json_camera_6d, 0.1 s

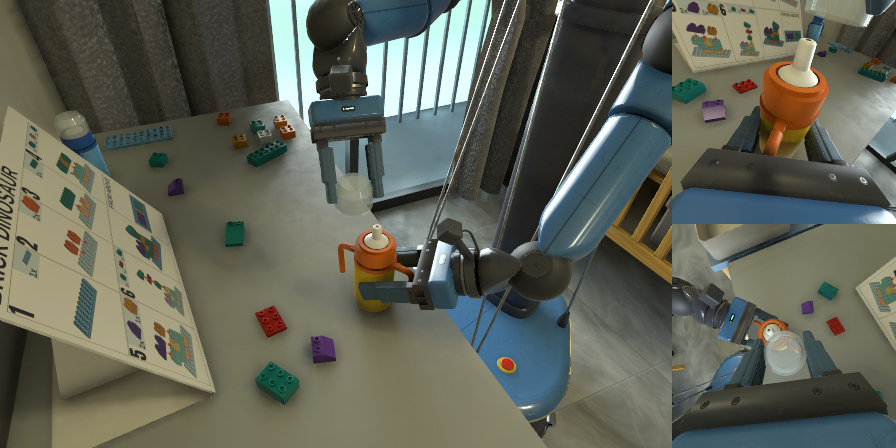R 25 -44 590, 12 99 8, -98 13 -14, 53. L 58 76 650, -88 7 46, 33 -61 72, 58. Base. Camera 533, -2 -77 -64
{"right": {"position": [0.025, -0.044, 0.590], "rotation": [0.146, 0.064, -0.987, -0.982, 0.131, -0.137], "gripper": 0.053}, "left": {"position": [0.058, 0.076, 0.650], "rotation": [-0.338, -0.787, -0.516, 0.326, -0.612, 0.721], "gripper": 0.058}, "base": [0.000, 0.000, 0.000]}

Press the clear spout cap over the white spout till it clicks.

{"right": {"position": [0.028, -0.041, 0.588], "rotation": [0.145, 0.064, -0.987, -0.982, 0.131, -0.136], "gripper": 0.047}, "left": {"position": [0.059, 0.076, 0.650], "rotation": [-0.339, -0.787, -0.516, 0.326, -0.612, 0.720], "gripper": 0.048}, "base": [0.000, 0.000, 0.000]}
